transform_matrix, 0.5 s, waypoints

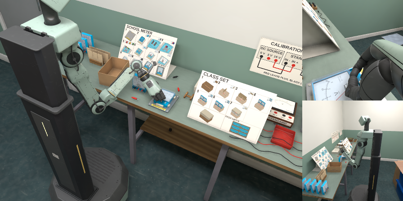R 437 -360 856, 36 -39 -85, -68 -73 4, 0, tips 23 47 127, 25 62 130, 8 52 86, -14 48 76. Base. Camera -662 -857 1947, 64 34 -68, 49 -87 2
matrix: 0.632 -0.684 0.365 0.437 -0.563 -0.729 -0.390 -0.360 0.532 0.041 -0.846 0.856; gripper: 0.000; thumb: 0.023 0.047 0.127; index: 0.025 0.062 0.130; middle: 0.008 0.052 0.086; ring: -0.014 0.048 0.076
base: 0.000 0.000 0.000

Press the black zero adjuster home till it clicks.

matrix: 0.635 -0.683 0.361 0.437 -0.564 -0.729 -0.387 -0.360 0.528 0.042 -0.848 0.849; thumb: 0.023 0.052 0.126; index: 0.026 0.059 0.129; middle: 0.008 0.052 0.079; ring: -0.014 0.050 0.071
